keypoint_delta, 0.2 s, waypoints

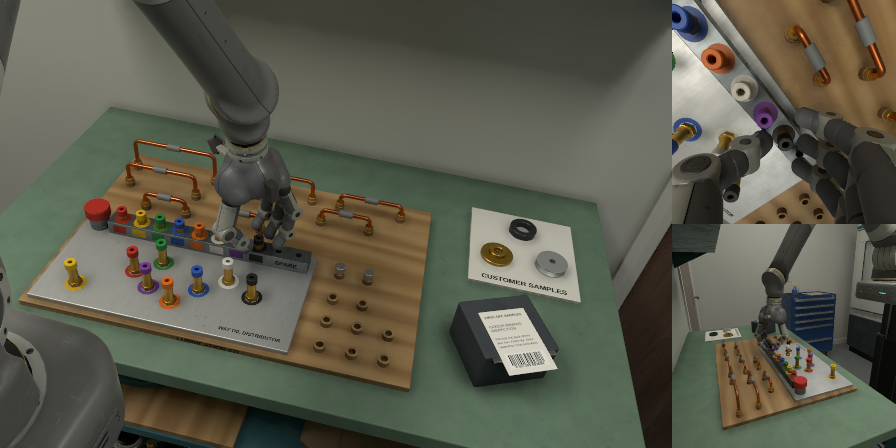R -67 682 746, 8 99 6, 76 -10 64, 25, tips 0 -24 176, 30 19 178, 0 24 178, -30 20 178. Base. Camera 758, 6 65 75, 100 -9 0

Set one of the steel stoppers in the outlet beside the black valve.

R500500500503500503497501497t500500500i500502500m500499500r500502500
